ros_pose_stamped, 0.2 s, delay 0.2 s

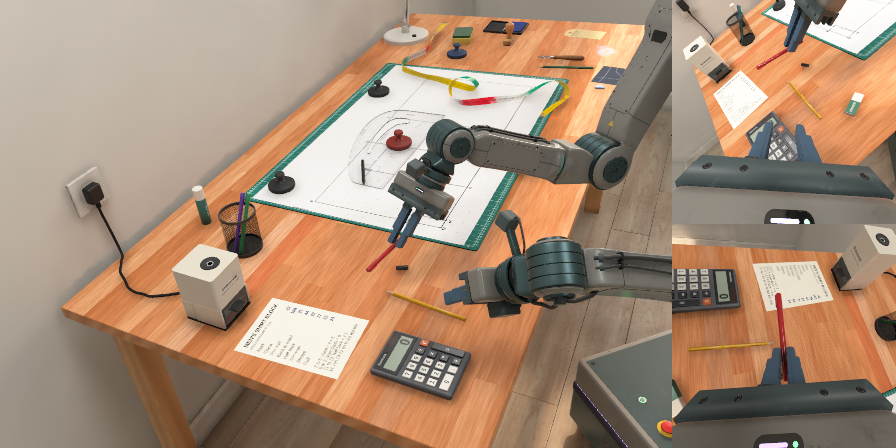R 757 -163 105, 60 15 -79, 56 -78 28, 8. L 732 59 135, 32 -66 -68, -93 -7 -37, 32. Camera 1067 736 832, -17 -80 -58, -95 29 -11
right_pose: {position: {x: 0.7571, y: -0.1632, z: 0.1055}, orientation: {x: 0.887, y: 0.329, z: 0.322, w: 0.037}}
right_gripper: {position: 0.0078}
left_pose: {position: {x: 0.7324, y: 0.0594, z: 0.1354}, orientation: {x: 0.625, y: -0.671, z: 0.382, w: 0.117}}
left_gripper: {position: 0.0319}

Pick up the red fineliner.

right_pose: {position: {x: 0.7246, y: -0.1407, z: 0.1157}, orientation: {x: 0.813, y: 0.486, z: 0.320, w: 0.021}}
right_gripper: {position: 0.0000}
left_pose: {position: {x: 0.7420, y: 0.0004, z: 0.1481}, orientation: {x: 0.519, y: -0.783, z: 0.321, w: 0.118}}
